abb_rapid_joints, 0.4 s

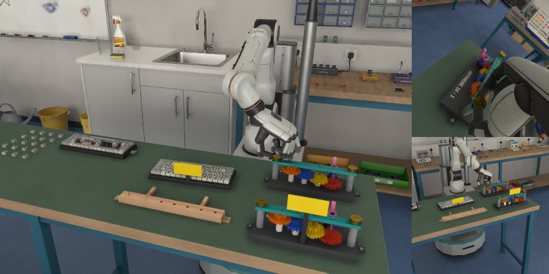R joints 0 3 106 9 94 -135, 482 127 943, -1 -1 -100, -11 99 -1, 10, tips 25 44 154, 25 87 157, 9 62 92, -14 58 82, -30 58 74. Torso joints 361. Base. Camera 1560 249 1513, -86 -30 -41, -32 95 0
MoveAbsJ [0.3,3.1,106.0,8.7,94.4,-134.9], vmax, fine, tool0;
g_MoveTo 9.6;
Set_thumb [24.5,43.5,154.4];
Set_index [25.4,87.1,156.5];
Set_middle [8.8,61.9,92.4];
Set_ring [-13.8,58.3,82.4];
Set_little [-30.4,58.2,74.3];
Set_torso [361.4];
Set_base [0.0,0.0,0.0];

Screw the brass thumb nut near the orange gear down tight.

MoveAbsJ [0.0,-11.9,121.6,21.1,63.9,-93.3], vmax, fine, tool0;
g_MoveTo 0.0;
Set_thumb [26.0,61.5,146.9];
Set_index [28.2,69.4,147.5];
Set_middle [8.8,64.2,88.6];
Set_ring [-14.5,60.8,79.5];
Set_little [-30.4,59.1,72.3];
Set_base [0.0,-0.1,0.0];
